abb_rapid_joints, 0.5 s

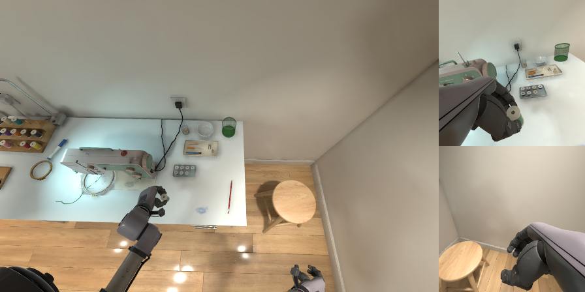R joints -39 15 119 151 58 -71, 250 -314 890, 40 11 -91, 23 -97 -1, 33, tips 15 22 124, 23 71 126, 5 70 125, -11 40 66, -27 38 59. L joints -37 4 113 -18 -40 62, 283 310 913, 21 -23 -95, -74 -67 0, 21, tips 15 -29 124, 22 -65 125, 5 -64 125, -12 -43 56, -28 -40 51. Torso joints 724. Base. Head 22 63. Camera 219 23 1737, 42 17 -89, 38 -93 0
T_ROB_R: MoveAbsJ [-39.4,15.1,118.9,151.0,58.2,-71.5], vmax, fine, tool0;
T_ROB_R: g_MoveTo 33.5;
T_ROB_R: Set_thumb [14.9,22.4,124.4];
T_ROB_R: Set_index [22.6,71.2,125.7];
T_ROB_R: Set_middle [5.0,70.5,125.0];
T_ROB_R: Set_ring [-11.3,39.9,65.8];
T_ROB_R: Set_little [-27.0,37.5,59.2];
T_ROB_L: MoveAbsJ [-37.3,3.6,113.5,-18.4,-39.7,61.7], vmax, fine, tool0;
T_ROB_L: g_MoveTo 20.7;
T_ROB_L: Set_thumb [14.9,-29.0,124.0];
T_ROB_L: Set_index [22.1,-65.3,125.2];
T_ROB_L: Set_middle [5.0,-64.0,124.9];
T_ROB_L: Set_ring [-11.8,-42.6,55.8];
T_ROB_L: Set_little [-27.8,-40.4,50.7];
Set_torso [724.3];
Set_base [0.0,0.0,0.0];
Set_head [22.0,63.0];

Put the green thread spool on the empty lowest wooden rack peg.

T_ROB_R: MoveAbsJ [-39.3,15.0,118.9,150.9,58.2,-71.5], vmax, fine, tool0;
T_ROB_R: Set_thumb [15.2,21.7,124.4];
T_ROB_R: Set_index [22.9,71.3,125.7];
T_ROB_R: Set_middle [5.0,70.1,125.0];
T_ROB_R: Set_ring [-11.4,39.9,65.8];
T_ROB_R: Set_little [-27.4,37.7,59.0];
T_ROB_L: MoveAbsJ [-37.3,3.7,113.5,-18.3,-39.7,61.8], vmax, fine, tool0;
T_ROB_L: g_MoveTo 6.0;
T_ROB_L: Set_thumb [16.8,-42.5,120.1];
T_ROB_L: Set_index [21.1,-57.3,123.1];
T_ROB_L: Set_middle [5.0,-58.6,122.9];
T_ROB_L: Set_ring [-11.6,-42.6,55.7];
T_ROB_L: Set_little [-27.6,-40.4,50.6];
Set_base [-30.6,97.1,0.0];
